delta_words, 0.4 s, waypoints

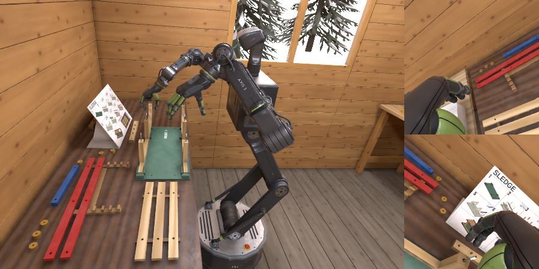R -257 568 1309, 1 100 0, -99 1 -12, 43, tips 15 18 125, 23 76 125, 6 76 126, -10 40 66, -21 39 60. L -28 343 766, -1 100 0, 96 1 27, 96, tips 15 12 123, 21 -106 124, 4 -106 125, -13 -107 122, -28 -104 102. Base. Camera 831, 4 48 87, 100 -7 0

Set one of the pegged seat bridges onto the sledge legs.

R left 100 down 45 away 112 tipaway 0 open 1t500500500i500500500m500500500r500500499l500501500 L near 1 B500500500
